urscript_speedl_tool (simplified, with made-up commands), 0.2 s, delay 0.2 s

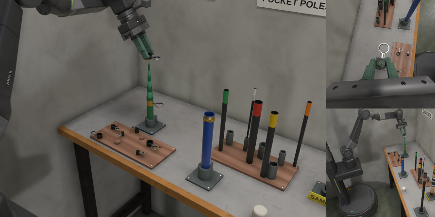R -53 395 1063, 45 87 -21, -41 0 -91, 26. Camera 691, 0 49 87, 100 0 0

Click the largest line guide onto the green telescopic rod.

speedl(in_tool([-0.001, -0.003, 0.002, 0.00, 0.01, -0.02]), a=5)
rq_move(255)
